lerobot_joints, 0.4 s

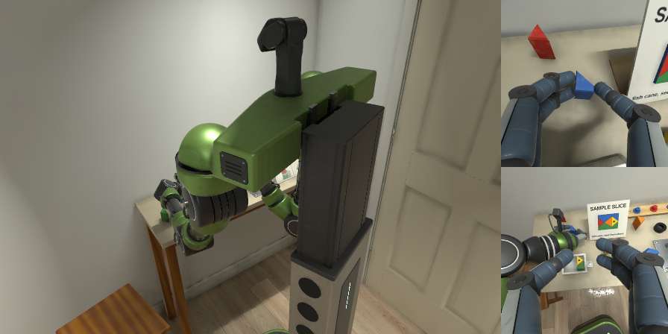R joints -12 -3 145 14 -82 109, 520 -159 1066, 72 -26 -65, -34 -94 0, 28, tips 0 -23 145, 12 22 147, -12 22 147. L joints -25 31 60 54 -62 50, 697 -173 862, 62 -41 -67, -55 -83 0, 23, tips 0 21 145, 12 -20 147, -12 -20 147. Torso joints 603. Base. Camera -368 665 1791, 53 -68 -51, -80 -60 -3
{"right_j1.pos": -12.0, "right_j2.pos": -3.5, "right_j3.pos": 144.8, "right_j4.pos": 13.8, "right_j5.pos": -82.2, "right_j6.pos": 108.5, "right_grip.pos": 22, "right_thumb_x.pos": 0.0, "right_thumb_y.pos": -22.7, "right_thumb_z.pos": 145.2, "right_index_x.pos": 11.5, "right_index_y.pos": 22.4, "right_index_z.pos": 146.6, "right_middle_x.pos": -11.5, "right_middle_y.pos": 22.4, "right_middle_z.pos": 146.9, "left_j1.pos": -25.3, "left_j2.pos": 31.2, "left_j3.pos": 59.9, "left_j4.pos": 53.8, "left_j5.pos": -62.4, "left_j6.pos": 49.8, "left_grip.pos": 18, "left_thumb_x.pos": 0.0, "left_thumb_y.pos": 20.8, "left_thumb_z.pos": 145.1, "left_index_x.pos": 11.5, "left_index_y.pos": -19.5, "left_index_z.pos": 146.7, "left_middle_x.pos": -11.5, "left_middle_y.pos": -19.5, "left_middle_z.pos": 146.7, "t1.pos": 602.6, "forward.pos": 0.0, "left.pos": 0.0, "turn_left.pos": 0.0}

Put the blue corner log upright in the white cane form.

{"right_j1.pos": -12.0, "right_j2.pos": -3.5, "right_j3.pos": 144.8, "right_j4.pos": 13.8, "right_j5.pos": -82.2, "right_j6.pos": 108.5, "right_grip.pos": 22, "right_thumb_x.pos": 0.0, "right_thumb_y.pos": -22.6, "right_thumb_z.pos": 145.1, "right_index_x.pos": 11.5, "right_index_y.pos": 22.0, "right_index_z.pos": 146.5, "right_middle_x.pos": -11.5, "right_middle_y.pos": 22.8, "right_middle_z.pos": 146.7, "left_j1.pos": -25.3, "left_j2.pos": 31.3, "left_j3.pos": 59.9, "left_j4.pos": 53.8, "left_j5.pos": -62.5, "left_j6.pos": 49.9, "left_grip.pos": 16, "left_thumb_x.pos": 0.0, "left_thumb_y.pos": 19.8, "left_thumb_z.pos": 145.3, "left_index_x.pos": 11.5, "left_index_y.pos": -17.4, "left_index_z.pos": 146.0, "left_middle_x.pos": -11.5, "left_middle_y.pos": -17.4, "left_middle_z.pos": 146.0, "t1.pos": 602.6, "forward.pos": 0.0, "left.pos": 0.0, "turn_left.pos": 0.0}
